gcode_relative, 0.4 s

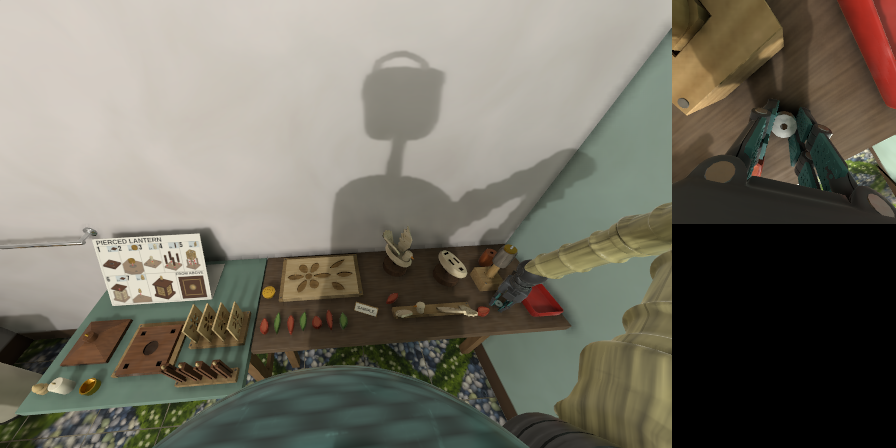R 524 -743 19, 1 1 -100, -82 -57 -1, 25. Camera 132 -23 918, 72 -6 -69, -9 -100 -1

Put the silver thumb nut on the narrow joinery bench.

G91 G1 X-0.3 Y1.0 Z0.8 A0.0 B0.0 C0.0 S44.8
